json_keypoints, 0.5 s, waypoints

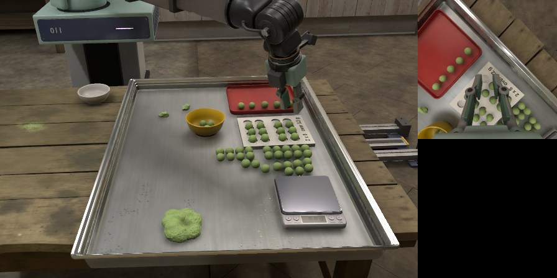R 541 561 58, -26 25 -93, 69 72 0, 22. Camera 1376 340 494, -85 3 -53, 4 100 -2
{"arm": {"points": [571.6, 531.3, 169.9, 526.2, 545.8, 57.7, 555.3, 575.9, 57.7]}}

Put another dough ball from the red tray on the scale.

{"arm": {"points": [490.9, 545.7, 164.6, 445.8, 561.2, 52.5, 475.3, 590.9, 52.6]}}
